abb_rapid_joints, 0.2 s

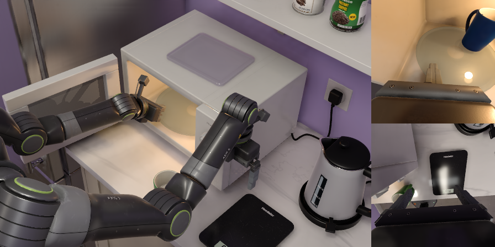R joints 48 11 68 13 -115 8, 640 -235 189, 0 0 -100, 0 -100 0, 110. L joints 38 -2 47 -25 -33 32, 769 173 67, 81 10 -58, 12 -99 0, 0. Torso joints 917. Camera -86 -777 1199, 52 51 -69, 71 -71 1
T_ROB_R: MoveAbsJ [48.0,11.1,68.1,13.4,-114.7,8.1], vmax, fine, tool0;
T_ROB_R: g_MoveTo 110.0;
T_ROB_L: MoveAbsJ [38.2,-2.0,46.8,-24.9,-32.8,32.4], vmax, fine, tool0;
T_ROB_L: g_MoveTo 0.0;
Set_torso [917.3];

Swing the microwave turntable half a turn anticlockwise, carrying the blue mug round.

T_ROB_R: MoveAbsJ [48.1,11.1,67.6,13.4,-114.5,8.1], vmax, fine, tool0;
T_ROB_L: MoveAbsJ [34.9,-4.7,51.8,-16.4,-33.1,18.5], vmax, fine, tool0;
T_ROB_L: g_MoveTo 0.2;
